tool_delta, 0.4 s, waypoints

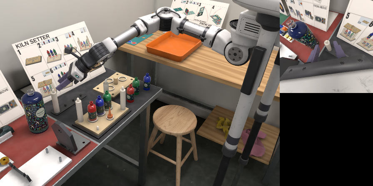R -323 611 943, -76 64 -9, -11 0 99, 46. Camera 1564, 1 57 82, 100 -3 0

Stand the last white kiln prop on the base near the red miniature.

R472500568500499500500
